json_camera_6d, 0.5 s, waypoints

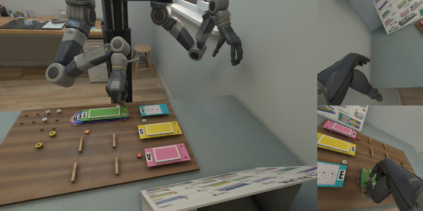R -154 -13 719, 5 80 60, -17 60 -79, 3, tips 18 33 106, 18 59 108, 6 43 69, -10 41 61, -21 40 56. L 309 -223 774, -5 80 59, -56 -52 65, 96, tips 15 12 123, 21 -106 124, 4 -106 125, -13 -107 122, -28 -104 102. Base. Camera 1311, 8 -78 -62
{"right": {"position": [-0.154, -0.013, 0.719], "rotation": [0.984, 0.061, -0.166, -0.169, 0.595, -0.785], "gripper": 0.003, "thumb": [0.018, 0.033, 0.106], "index": [0.018, 0.059, 0.108], "middle": [0.006, 0.043, 0.069], "ring": [-0.010, 0.041, 0.061], "little": [-0.021, 0.040, 0.056]}, "left": {"position": [0.309, -0.223, 0.774], "rotation": [-0.829, 0.297, -0.474, -0.557, -0.518, 0.650], "gripper": 0.096, "thumb": [0.015, 0.012, 0.123], "index": [0.021, -0.106, 0.124], "middle": [0.004, -0.106, 0.125], "ring": [-0.013, -0.107, 0.122], "little": [-0.028, -0.104, 0.102]}, "base": [0.000, 0.000, 0.000]}

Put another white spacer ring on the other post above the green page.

{"right": {"position": [-0.155, -0.006, 0.725], "rotation": [0.984, 0.060, -0.166, -0.169, 0.595, -0.786], "gripper": 0.000, "thumb": [0.018, 0.034, 0.105], "index": [0.018, 0.055, 0.107], "middle": [0.006, 0.043, 0.069], "ring": [-0.010, 0.041, 0.062], "little": [-0.021, 0.039, 0.056]}, "left": {"position": [0.309, -0.223, 0.774], "rotation": [-0.829, 0.297, -0.474, -0.557, -0.518, 0.649], "gripper": 0.096, "thumb": [0.015, 0.012, 0.123], "index": [0.021, -0.106, 0.124], "middle": [0.004, -0.106, 0.125], "ring": [-0.013, -0.107, 0.122], "little": [-0.028, -0.104, 0.102]}, "base": [0.000, 0.000, 0.000]}
